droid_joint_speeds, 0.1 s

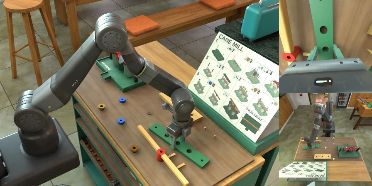R joints 25 52 77 0 51 54, 536 -297 25, 0 0 -100, 98 19 0, 50. Torso joints 472. Base. Camera -90 -961 1019, 43 65 -63, 84 -54 1

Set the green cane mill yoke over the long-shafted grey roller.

[-0.07, -0.28, 0.04, 0.00, 0.22, 0.12, 0.64, 0.001, 0.000, 0.000, 0.00]
